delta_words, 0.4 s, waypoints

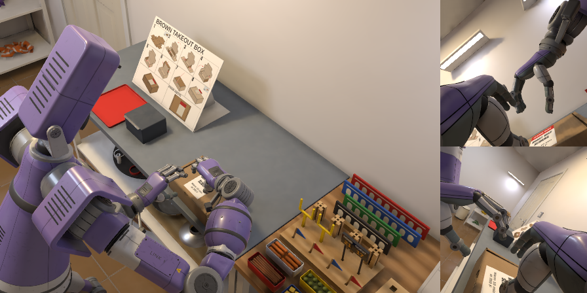R -43 1134 1021, -25 87 43, -44 -49 75, 54, tips 14 13 125, 21 82 125, 4 81 125, -13 82 122. L -112 1135 1003, 64 51 58, -38 86 -34, 59, tips 15 -10 124, 21 -84 125, 4 -84 126, -13 -83 122. Base. Camera 1272, 1 69 72, 100 -1 0

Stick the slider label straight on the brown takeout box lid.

R right 46 up 20 near 52 tipnear 3 cw 6 tipright 1 open 8t500496500i500504500m500504500r500504500 L left 13 up 30 away 6 tipnear 5 ccw 5 tipleft 5 open 3t500502500i500498500m500498500r500497499 B500500500
